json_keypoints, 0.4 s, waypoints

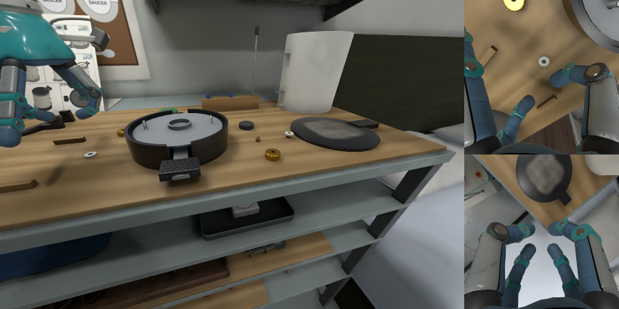R 428 -268 283, 21 1 -98, 33 -94 6, 26, tips 0 -20 123, 20 0 124, 0 20 123, -20 0 123. L 414 255 77, 0 0 -100, 25 -97 0, 28, tips 0 21 111, 93 0 111, 0 -21 111, -97 0 108. Base. Head 0 32. Camera 167 0 165, 85 0 -52, 0 -100 0
{"right": {"points": [402.4, -269.2, 400.3, 420.1, -246.8, 281.5, 435.4, -289.9, 284.4], "thumb": [0.0, -19.6, 123.0], "index": [19.7, 0.0, 123.6], "middle": [0.0, 19.6, 123.3], "ring": [-19.5, 0.0, 123.1]}, "left": {"points": [413.0, 255.1, 197.0, 419.6, 231.7, 77.1, 407.5, 278.5, 77.0], "thumb": [0.0, 21.0, 111.5], "index": [93.3, 0.0, 111.1], "middle": [0.0, -20.7, 111.3], "ring": [-96.5, 0.0, 108.3]}, "base": [0.0, 0.0, 0.000], "head": [0.000, 0.550]}

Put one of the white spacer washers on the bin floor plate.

{"right": {"points": [402.5, -269.2, 400.2, 420.2, -246.9, 281.4, 435.4, -289.8, 284.4], "thumb": [0.0, -19.7, 123.0], "index": [19.8, 0.0, 123.5], "middle": [0.0, 19.7, 123.3], "ring": [-19.6, 0.0, 123.0]}, "left": {"points": [413.9, 249.7, 128.4, 420.2, 226.3, 8.4, 408.1, 273.2, 8.4], "thumb": [0.0, 20.9, 111.5], "index": [95.6, 0.0, 108.6], "middle": [0.0, -20.5, 111.4], "ring": [-96.5, 0.0, 108.4]}}
